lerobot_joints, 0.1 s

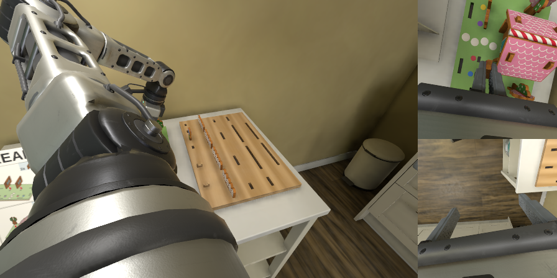R joints 115 5 -89 81 114 -97 77, 401 46 347, 0 0 -100, 0 100 0, 110. L joints 39 114 -77 90 95 -80 -32, 96 650 136, -47 8 -88, 17 99 0, 7. Torso joints 405. Base. Head 64 39. Camera 78 77 519, 34 70 -63, 90 -44 0
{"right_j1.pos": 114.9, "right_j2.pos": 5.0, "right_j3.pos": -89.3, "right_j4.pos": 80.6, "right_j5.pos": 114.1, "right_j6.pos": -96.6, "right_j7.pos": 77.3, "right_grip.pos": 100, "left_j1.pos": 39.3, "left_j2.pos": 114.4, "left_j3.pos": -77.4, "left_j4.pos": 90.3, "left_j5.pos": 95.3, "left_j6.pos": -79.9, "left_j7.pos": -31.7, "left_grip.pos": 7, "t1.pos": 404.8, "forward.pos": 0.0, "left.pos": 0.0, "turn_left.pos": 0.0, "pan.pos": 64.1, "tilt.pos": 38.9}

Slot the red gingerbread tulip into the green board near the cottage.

{"right_j1.pos": 114.9, "right_j2.pos": 4.9, "right_j3.pos": -89.3, "right_j4.pos": 80.5, "right_j5.pos": 114.1, "right_j6.pos": -96.7, "right_j7.pos": 77.2, "right_grip.pos": 100, "left_j1.pos": 38.9, "left_j2.pos": 114.7, "left_j3.pos": -83.2, "left_j4.pos": 93.5, "left_j5.pos": 94.8, "left_j6.pos": -73.5, "left_j7.pos": -29.3, "left_grip.pos": 0, "t1.pos": 404.7, "forward.pos": -0.1, "left.pos": 0.0, "turn_left.pos": 0.0, "pan.pos": 64.0, "tilt.pos": 38.9}
